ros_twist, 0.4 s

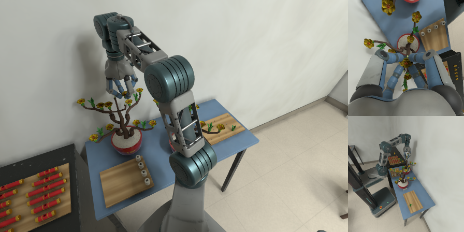R 556 -159 364, 5 0 -100, 3 100 0, 25, tips 0 -22 156, 22 0 157, 0 22 156, -22 0 157. Base. Head -45 44. Camera -1 104 788, 51 -51 -69, -71 -71 0

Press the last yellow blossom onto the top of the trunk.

twist: {linear: {x: 0.007, y: 0.015, z: -0.015}, angular: {x: 0.01, y: 0.08, z: 0.01}}
gripper: {position: 0.011}
thumb: {thumb_x: 0.000, thumb_y: -0.006, thumb_z: 0.003}
index: {index_x: 0.011, index_y: 0.000, index_z: 0.003}
middle: {middle_x: 0.000, middle_y: 0.008, middle_z: 0.003}
ring: {ring_x: -0.009, ring_y: 0.000, ring_z: 0.002}
cmd_vel: {linear: {x: 0.000, y: 0.000}, angular: {z: 0.000}}
head: {pan: 0.00, tilt: 0.00}
